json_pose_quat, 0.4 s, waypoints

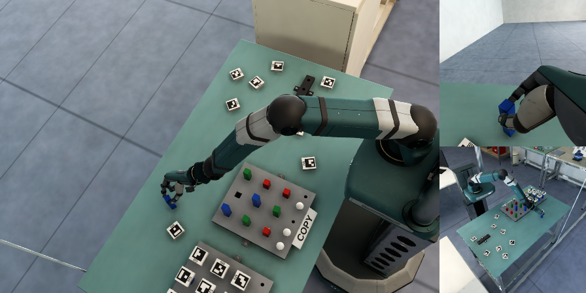R 642 448 83, 9 68 -73, 99 -13 0, 11, tips 15 28 124, 16 63 125, 6 44 73. Base. Camera 86 622 1322, 36 -31 -88, -82 -55 -15
{"arm": {"position": [0.642, 0.448, 0.083], "rotation": [0.244, -0.700, -0.612, -0.278], "gripper": 0.011, "thumb": [0.015, 0.028, 0.124], "index": [0.016, 0.063, 0.125], "middle": [0.006, 0.044, 0.073]}, "base": [0.000, 0.000, 0.000]}

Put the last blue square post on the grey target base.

{"arm": {"position": [0.643, 0.449, 0.084], "rotation": [0.183, -0.672, -0.695, -0.181], "gripper": 0.000, "thumb": [0.016, 0.036, 0.123], "index": [0.017, 0.056, 0.123], "middle": [0.006, 0.044, 0.070]}}
